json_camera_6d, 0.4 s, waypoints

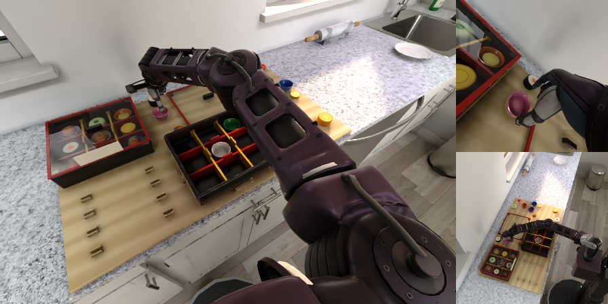R -239 -167 687, 0 62 79, -52 -67 53, 43, tips 13 1 105, 12 78 105, 6 36 62, -8 34 55, -18 33 50. Base. Camera 1420, 0 -62 -79
{"arm": {"position": [-0.239, -0.167, 0.687], "rotation": [-0.853, 0.413, -0.320, -0.522, -0.669, 0.529], "gripper": 0.043, "thumb": [0.013, 0.001, 0.105], "index": [0.012, 0.078, 0.105], "middle": [0.006, 0.036, 0.062], "ring": [-0.008, 0.034, 0.055], "little": [-0.018, 0.033, 0.050]}, "base": [0.000, 0.000, 0.000]}

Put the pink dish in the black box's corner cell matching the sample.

{"arm": {"position": [-0.240, -0.145, 0.714], "rotation": [-0.853, 0.413, -0.319, -0.522, -0.669, 0.530], "gripper": 0.045, "thumb": [0.013, 0.000, 0.105], "index": [0.012, 0.078, 0.105], "middle": [0.006, 0.036, 0.062], "ring": [-0.008, 0.034, 0.055], "little": [-0.018, 0.033, 0.050]}, "base": [0.000, 0.000, 0.000]}
